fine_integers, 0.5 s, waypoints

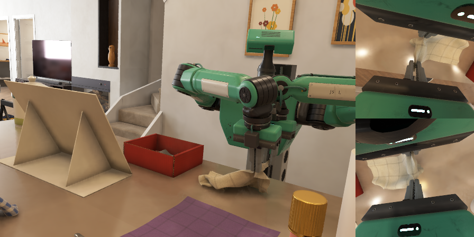R 588 182 1014, -22 1 -98, 1 100 0, 3. L 504 190 1014, 5 0 -100, -1 -100 0, 9. Base. Camera 1329 427 1286, -81 -55 -20, -57 82 6
58759,18188,101445,-144,-29225,-75,252,50411,18992,101377,-31383,181,-793,869,0,0,0

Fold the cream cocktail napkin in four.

58814,20367,100469,-139,-29237,-106,0,50566,21302,100322,-31373,180,-783,436,-2,-4,-2
